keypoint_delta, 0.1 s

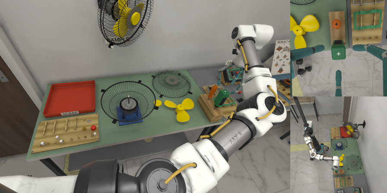R 490 540 623, 0 100 -1, 93 0 -37, 78, tips 0 -45 199, 39 23 200, -39 23 200. Base. Camera 1601, 4 72 69, 100 -6 0

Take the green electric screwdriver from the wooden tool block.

R500500500496500501504500498t500500500i500500500m500500500 B500500500
